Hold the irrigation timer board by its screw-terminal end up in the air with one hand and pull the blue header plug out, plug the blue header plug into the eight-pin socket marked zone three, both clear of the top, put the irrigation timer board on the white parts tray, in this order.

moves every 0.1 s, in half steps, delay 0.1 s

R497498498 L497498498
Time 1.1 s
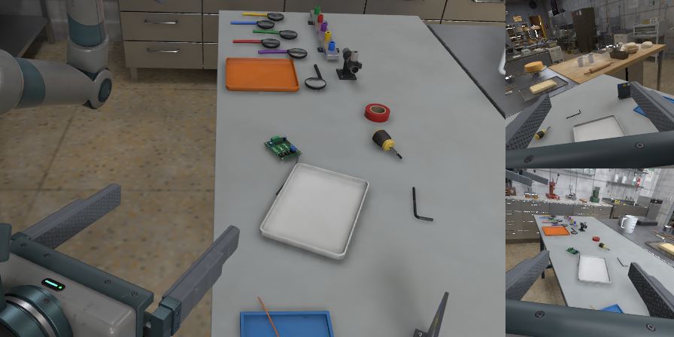C538 R485586343541521589591500458128e445637230 L478566464584516448447502415128e410639508

L503504500502500501500
L508514503505502504494
L521534508510506510500
L534554515516510516489
L551576522521512522500
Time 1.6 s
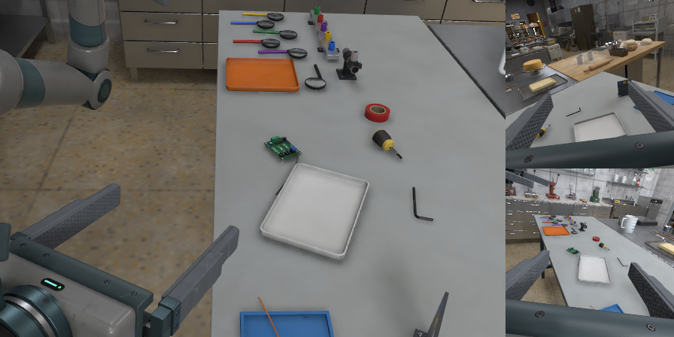C538 R485586343541521589591500458128e445637230 L480569465583519447446503416122e410639508

L563596526527514527494
L569608530529516531500
L571614531533518533493
L571616531533518533500
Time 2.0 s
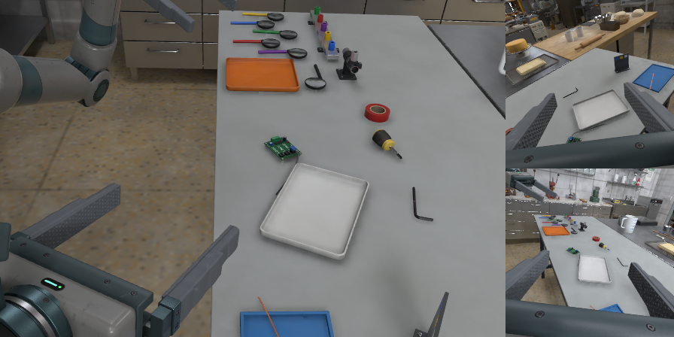C538 R485586343541521589591500458128e445637230 L490583469574537445438506421109e408637509

L569618530533516533493
L569620530534516532500
R498498499500500500496 L568618529534516532494
L560608526531516529500
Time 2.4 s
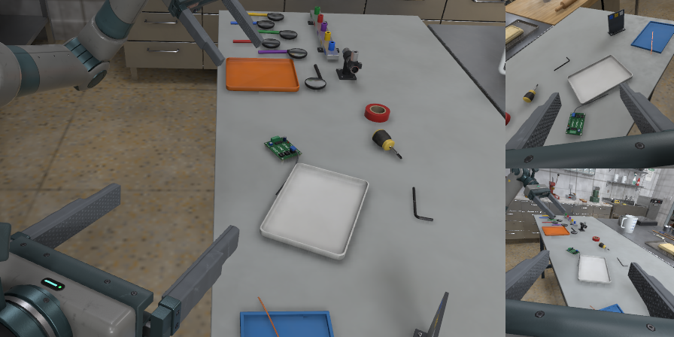C538 R485586343541521589591500458128e445637230 L502603474559560446429507430095e408627513

R500500500498500499500 L548590522527512524500
R499502502 L539576518522510521500e507398525
R500502503498502496484 L534566515520508517496e509392521
R503504507496502495500 L529560511518508516500e517404514
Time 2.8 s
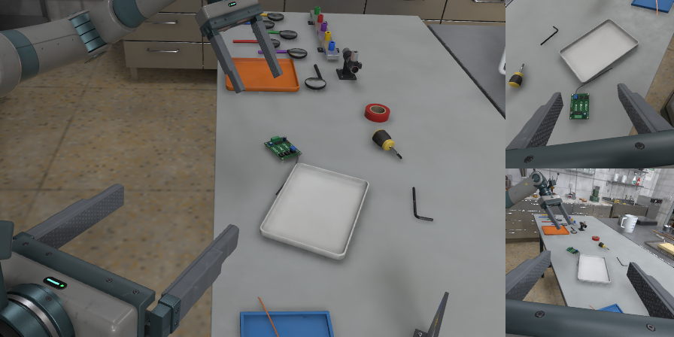C538 R486586343542521588591499458124e446636230 L512620478543577452422506438089e410613518

R506506509494504495500 L523554512515506513500e532456501
R509506511492504494500 L522550511513506512500e548506488
R511506513492504494500 L523548509513506512500e560536479
R513508517490506493476 L524550505515506513500e567550472
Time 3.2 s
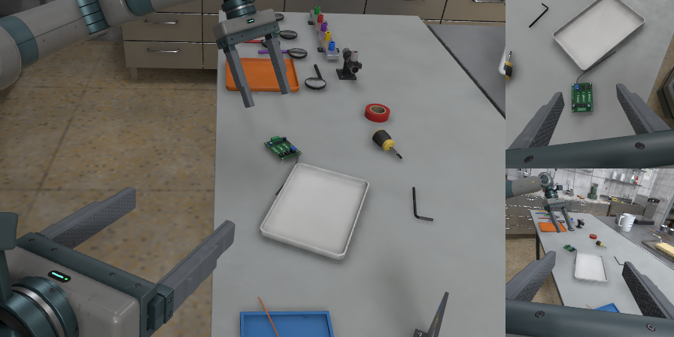C538 R487587345544523587590495456108e448636232 L516630480534584458419504442085e414602519

R522516528484510488500 L528564503518508516500
R532524541477514481488 L532578501519510518500
R535528547474514479500 L531578498516510516500
R533524543475514480500 L524566498513506512500
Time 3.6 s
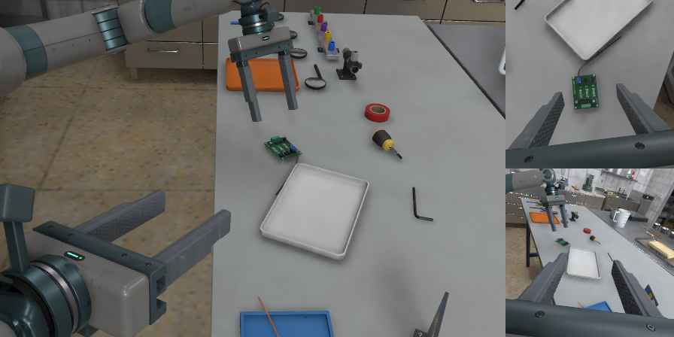C538 R490590349549527583587486453072e453634237 L521641481524590464416501446085e426611514

R524516532482512484500 L513544495
R513510519485508489500 L505524494
R506504509 L501510496503500500500
R502502501497502498497
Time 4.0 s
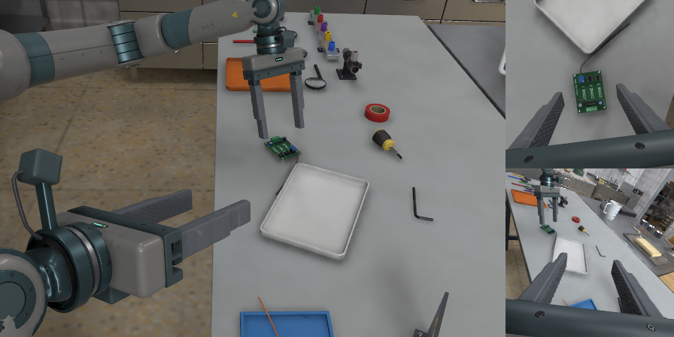C538 R496593356558532575581472449072e460632245 L525650480518593469414500449085e432615510

R500500500498500499497
R498500499500500500500
hold
R497498498
hold
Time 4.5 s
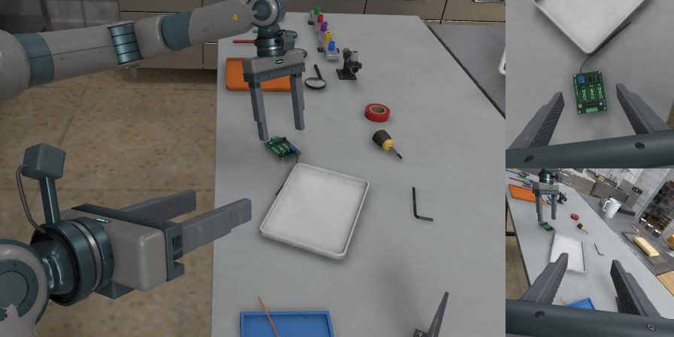C538 R496594356559532574581470449069e461631246 L525651480518593469414500449085e432615510

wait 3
R495498496 L495494496
R495496496
hold
hold
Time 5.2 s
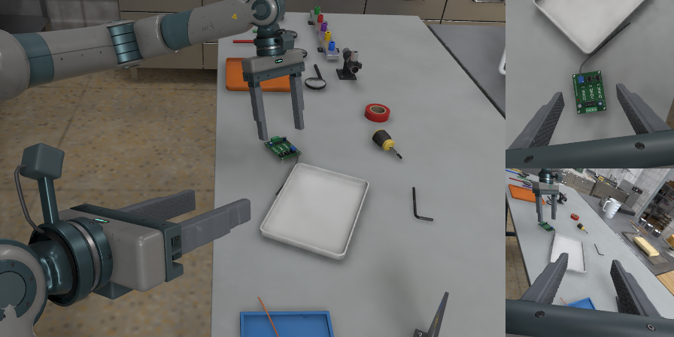C538 R496594356559532574581470449069e461631245 L525651480518593470414500449085e432615510

R497498498
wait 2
L498498496500500500497
L501502496500500500493
L504510491
L507518487500500500494
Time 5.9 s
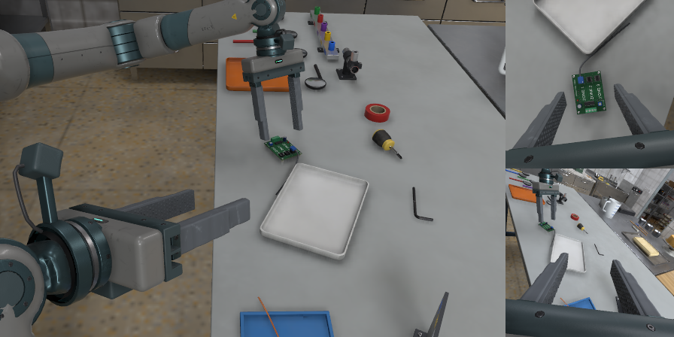C538 R496594356559532574581470449069e461631245 L525651480518593469414500449078e432615510

L509526484
L512532484
L510532483
L508528486
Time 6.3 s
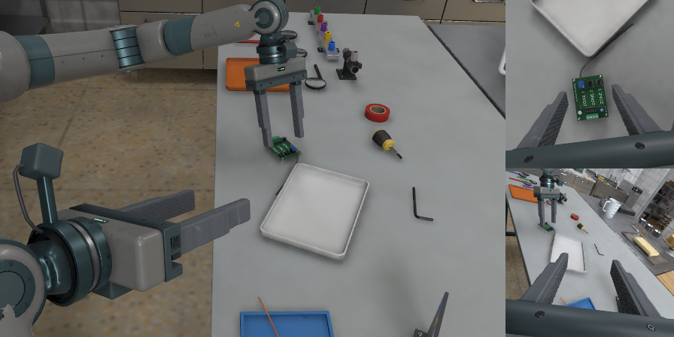C538 R496594356559532574581470449069e461631245 L526655478518593469414500449072e434617509

L505520489
L503514492501498498497
hold
hold
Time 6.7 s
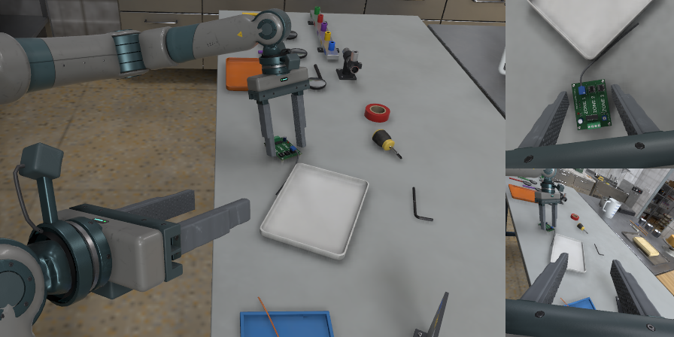C538 R496594356559532574581470449069e461631245 L528660476518593469414500449069e434620507

L498498499500500500500
hold
L498496499500500500460
L497496498500500500460
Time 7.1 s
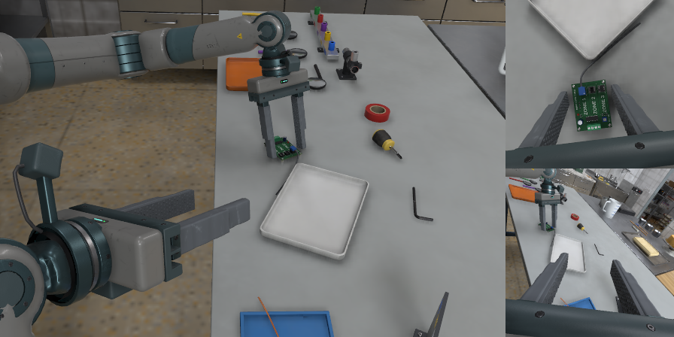C538 R496594356559532574581470449069e461631245 L528660476518593470414500448056e434620507

L497496498500500500490
L497496498500500500490
L498498499500500500490
hold
hold
hold
L497496498
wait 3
R500498503498502496500 L498486496500498500500
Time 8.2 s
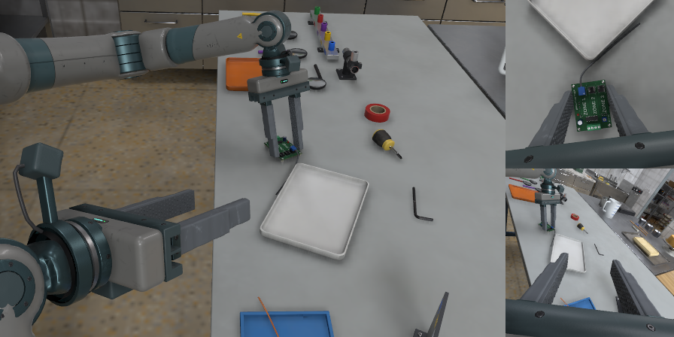C538 R496594356559532574581470449069e461631245 L528660476518593470414500448054e434620507

R503498510493504493497 L499472494500494500500
R506500522487508488500 L502452487500488500500
R508500533479512485497 L505434479499480502500
R513500544474514481500 L509420467496470502500
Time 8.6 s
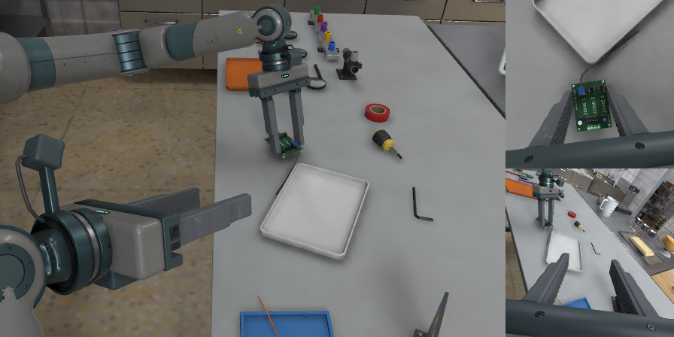C538 R497594358562533571578464449063e463629248 L528655475519594470417500445054e435619507

R517498552470518476497 L512410459495464504500
R520498554467520474500 L513406448495458504500
R520498554465520473496 L515408442495456504500
R522496555464520472500e548422594 L517410436495454504500e550466482
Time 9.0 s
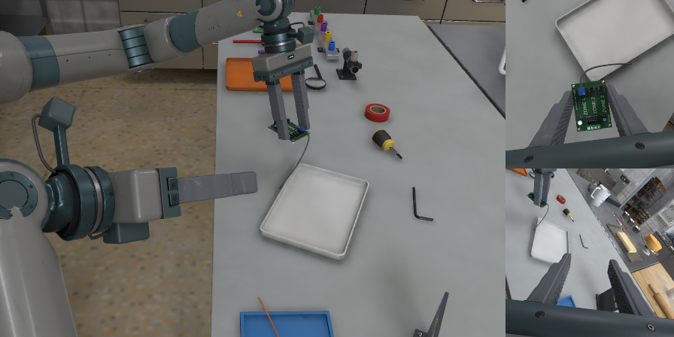C538 R500594367573536558567445450056e473622262 L531641468523593473430496428054e440616506

R522496555464520472496e545396582 L519414432495454504500e551458480
R522494555465520473500e541370574 L520416428495454504500e551450480
R520496554464520474497e534354573 L521420426493454503500e556454474
R523494554464520474500e523350581 L520422424494454501500e555450471
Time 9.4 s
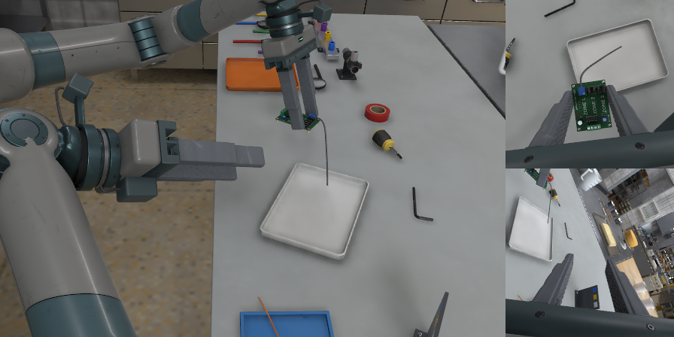C538 R505594377584533542551426456049e481606276 L534628457528593477452493412054e448610503

R523494554464520474496e512350590 L522424422494454501500e554442470
R526492553464520474500e500352596 L522424422494454501500e549434469
R524492552465518473497e489358605 L520426421493454500500e553430467
R527490551465518473500e477366611 L521428419493452500500e552428461
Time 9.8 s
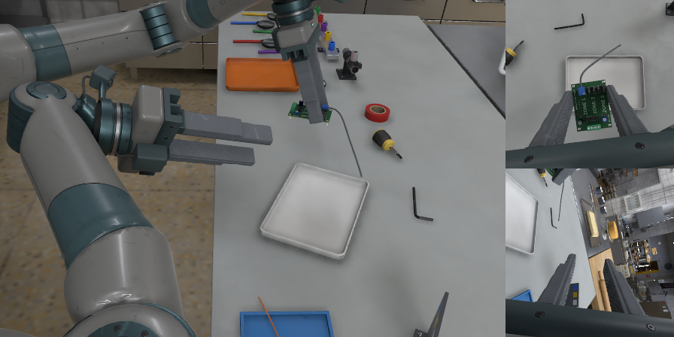C538 R509593386593527525534412468042e484580291 L538615444532593483477490403054e457600498

R527492551464518474497e465376620 L521430419493452500500e555432454
R530490551464520474500e456384623 L522430418493454500500e555430448
R528490547466518475500e451404620 L520434421493456500500e549428449
R518490533476512482500e472462581 L514452443496470499500e532446462
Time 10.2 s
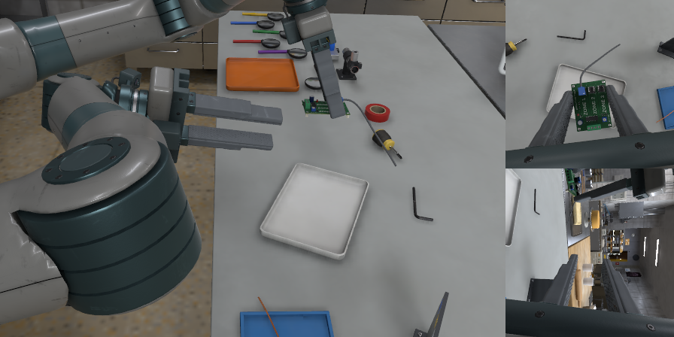C538 R515592395598515510516403485039e479558311 L542604431536593488504486401054e466588491

R508494516e498520533
R502498504497502498500e520560497 L501490488498494499500
Re526576484
Re524582488 L498498496
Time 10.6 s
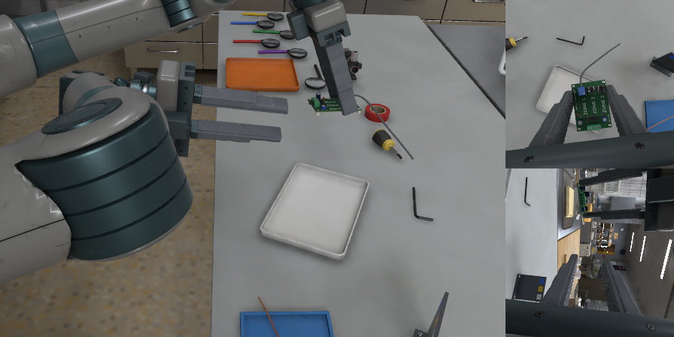C538 R517592399599510505510401492039e477556320 L544600426537592491515484402054e470581486

R497498498e521582488
R497496498498500499497e516570492 L495496496
R507494510491504491500e500522520 L503480475500488500500e510476483
R521492525480512483500e479468556 L512462449498472499500e525444461
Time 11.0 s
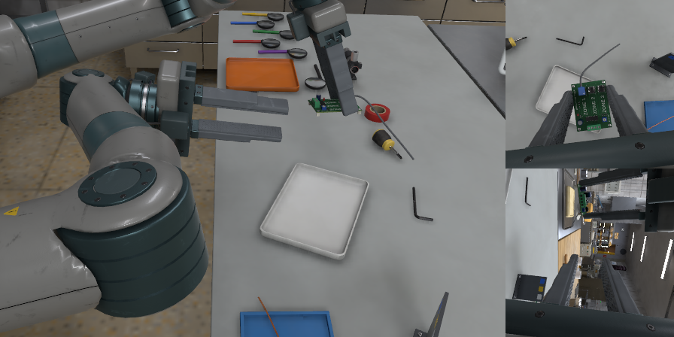C538 R517592399599510504511401493036e480569318 L544600426538592491515484402054e470581486

R533488536472516477500e464440585 L518450434496464499500e533426447
R542486538469518475500e464460585 L516448433497464498500e534434443
R544486532472516477500e474486567 L513456448497470498500e526448450
R543488526478512482500 L509468460497478498500e520466462
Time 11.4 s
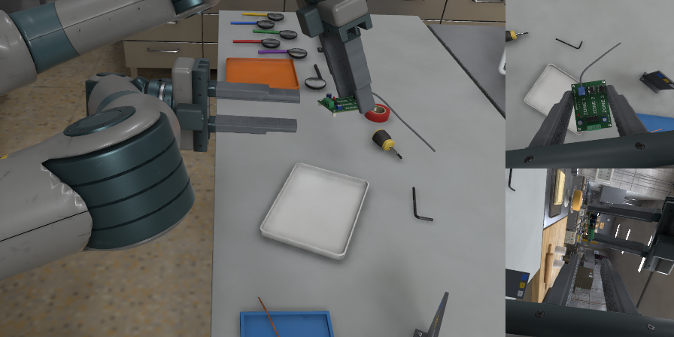C538 R523590405600498495498400508036e476563329 L546593416539592496533482407054e474571479

R536490516485508489500 L506480475e511478478
R526492509492504494500 L501490486498494499500
R515496503
hold
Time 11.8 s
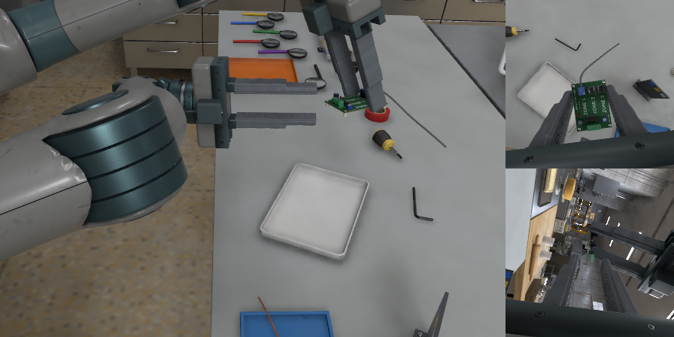C538 R529589408599491490492402516036e474563336 L548590412540592498540481410054e476566474

hold
hold
R501498498
R507496497500500500497e495488504
R518494496e492480504
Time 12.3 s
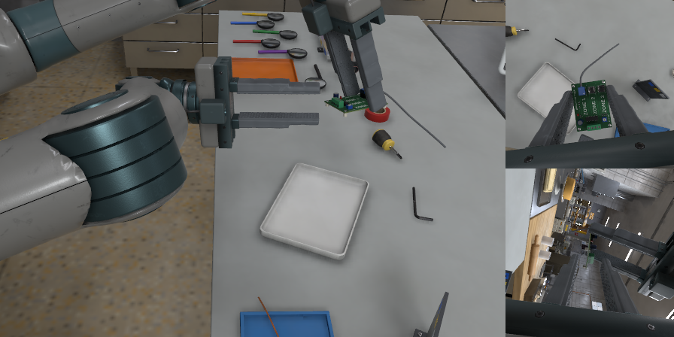C538 R530589408599491491492402517036e474563336 L548590412540592498540481410054e476566474

R531492495500500497497e492478504
R543492494e497486498 L497496498
R553492494e497486498
R552492493500498500500e499490494
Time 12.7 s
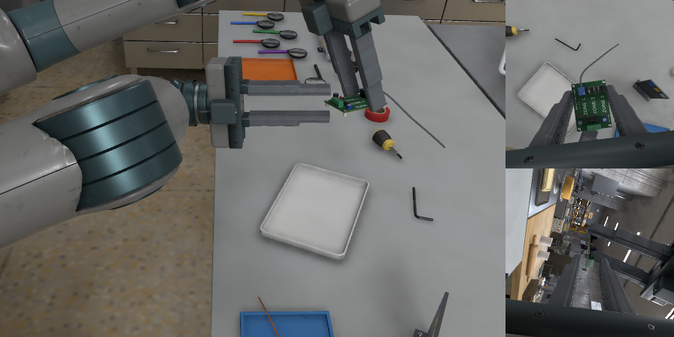C538 R535588408599490490491402517030e472560337 L548590412540592498540481410054e476566474

R543492494
R531494495
R518496496500500500497
hold
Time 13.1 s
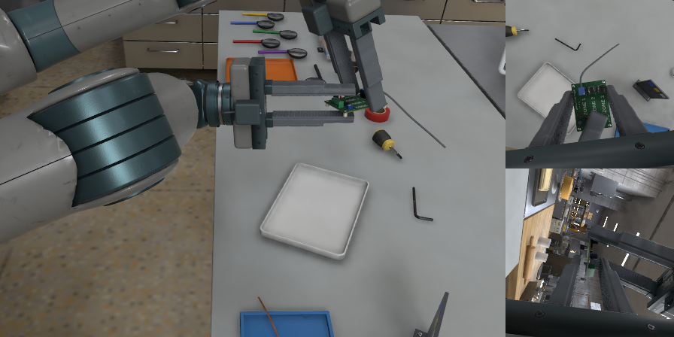C538 R543588407599489491491402517030e472558336 L548590412540592498540481410054e476566474

hold
R498498499
R498498499500500500473
hold
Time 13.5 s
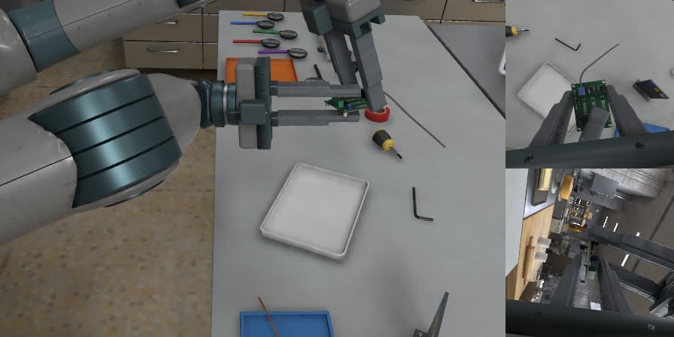C538 R544588407599489491491402517027e472558336 L548590412540592498540481410054e476566474

hold
hold
hold
hold
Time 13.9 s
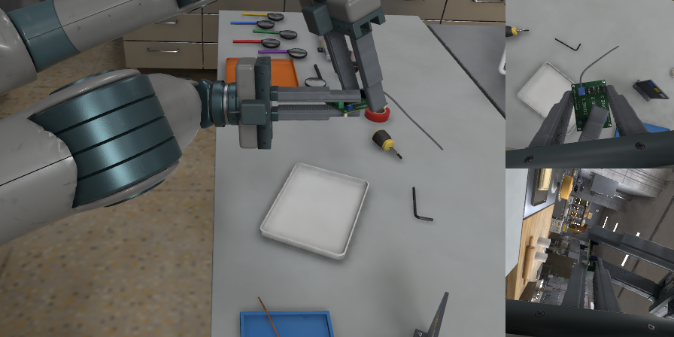C538 R545588407599489491491402517011e472558336 L548590412540592498540481410054e476566474

hold
hold
hold
L497496498500500500518
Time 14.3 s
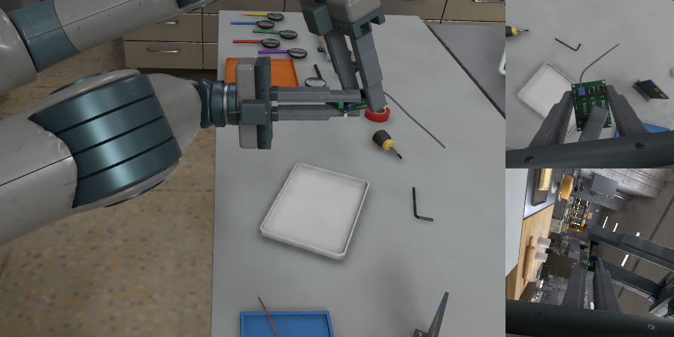C538 R545588407599489491491402517011e472558336 L548590412540592498540481410054e476566474

hold
hold
R497496498
L497496498
L496490499499500504500e500490497
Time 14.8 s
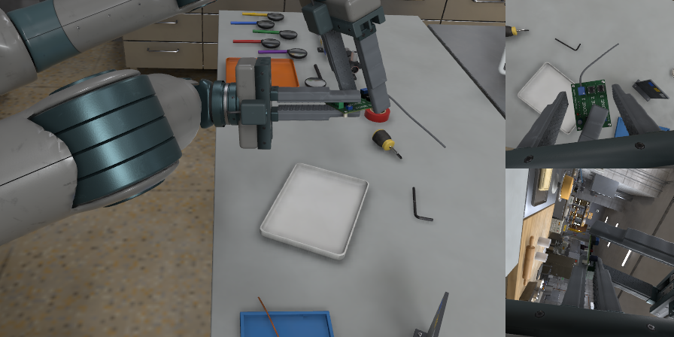C538 R545588407599490491491402517011e472558336 L548590412540592498540481410072e476566474

L494484501496502512500e500480493
L495478504492504521500e499466487
L497476508488506531500e504462478
L500480510484508536500e505458472
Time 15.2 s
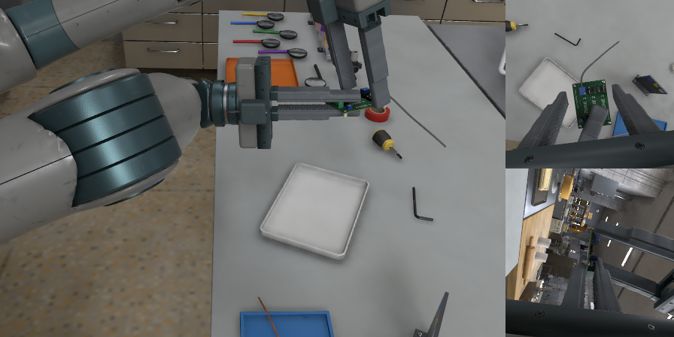C538 R545587407599489491491402517011e472558336 L547588413532594495540482410072e476563473

L501484513483508537500e508466469
L499492512485506531500e507474473
L497498510489504522500e507484480
L495498506493502513500
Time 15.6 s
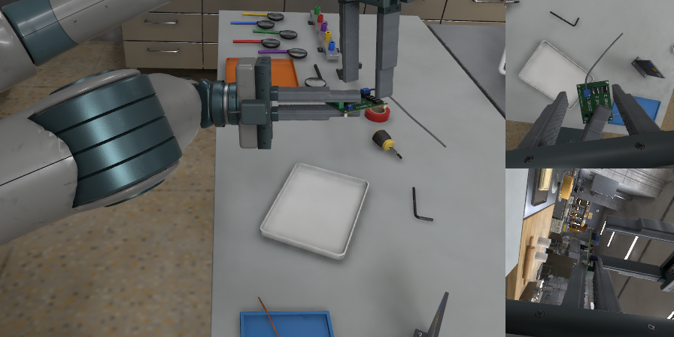C538 R545588407599490491491402517011e472558336 L548586415512598486540482410072e477556469

L496498502
hold
hold
hold
L497500498501500498460
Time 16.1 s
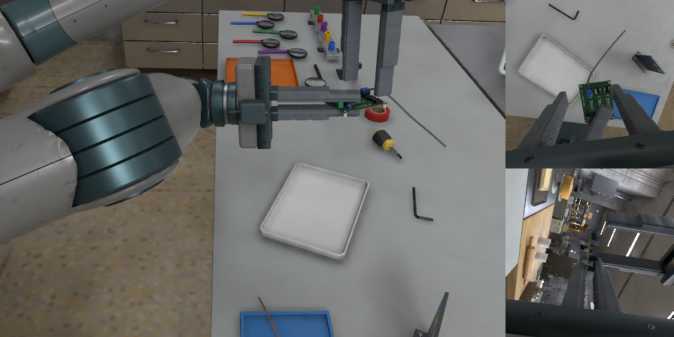C538 R544587407599489491491402517011e472558336 L548586416508598483541482410072e477555468

L497502498501500498460
L498506499500500500461
L500510497498500499500
L500510497
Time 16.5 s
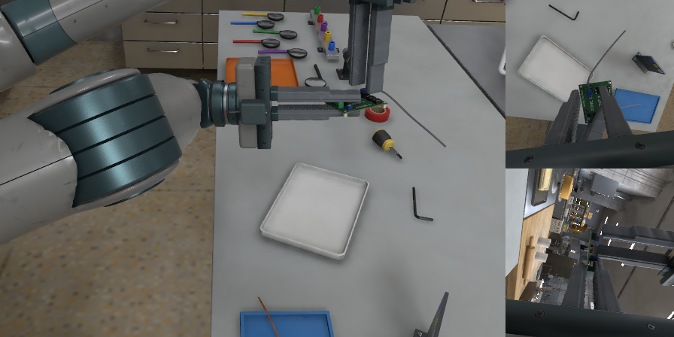C538 R545587407599489491491402517011e472558336 L548586416509598484540482410023e477556468

L497508498
L497502498
hold
hold
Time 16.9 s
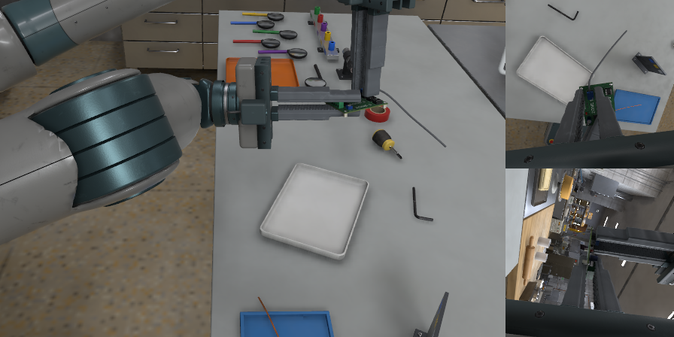C538 R545588407599490491491402517011e472558336 L548588416509598483540481411018e477557469

L497498498500502500482
L497498498
hold
hold
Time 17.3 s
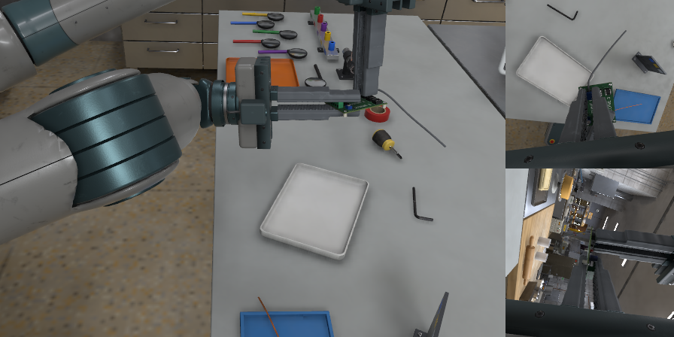C538 R544588407599490491491402517011e472558336 L548588416509598483540481410009e477557469

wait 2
L497494498
L496492499503500500500
L496490499509500504500e506480477
L496490499515500506500e507466466
L497492498508500503500e501474481
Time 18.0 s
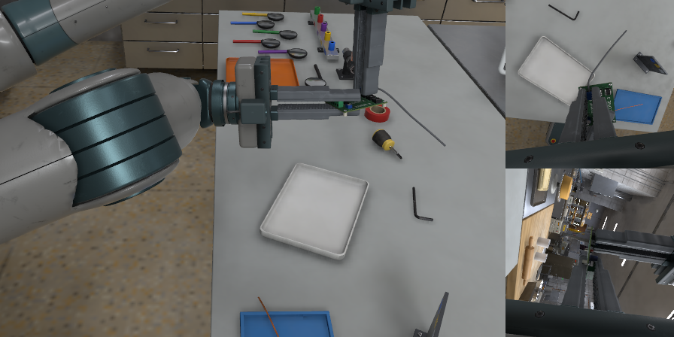C538 R544587407599489491491402517011e472558336 L548588416508599485540483410009e477556468

L497492498494500495500
L496492502480500490500
R497500500499500502500 L495492504477500488500
L496492502489500495500
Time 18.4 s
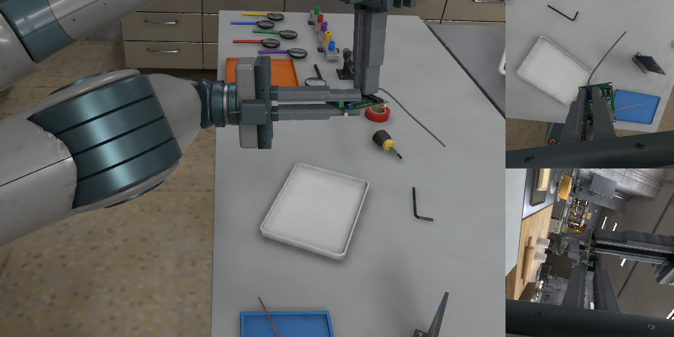C538 R544587407599489491490402516011e472558336 L548587416510598482540479411009e476554469

R498502496 L497492498508500503500
L497492493520500510500
L497492493525500510500
L497494498509500504500
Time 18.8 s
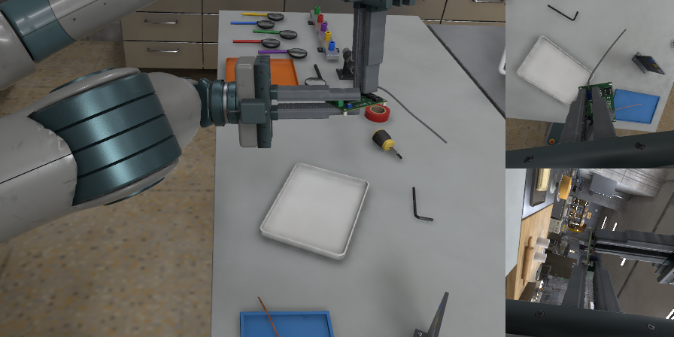C538 R545587407599489491490402516011e472558336 L548587416508598485540483410009e476554469

L496494502492500497500
L494492505480500490500
L495492504477500488500
L494492501491500496500
